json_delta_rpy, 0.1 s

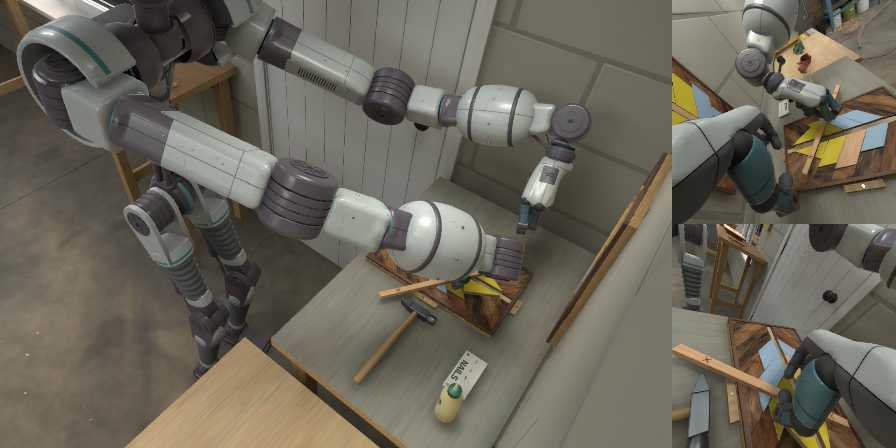R 728 103 918, -4 6 -100, -61 79 7, 9, tips 24 38 133, 26 79 135, 8 54 93. L 845 245 1035, 0 0 -100, -6 100 0, 28, tips 24 -25 133, 25 -92 135, 9 -54 93. Base. Camera 804 -719 1897, -30 62 -73, 89 46 3

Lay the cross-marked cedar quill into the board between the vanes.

{"right": {"position": {"x": -0.5, "y": -0.2, "z": -3.4}}, "left": {"grip": 0.24}}
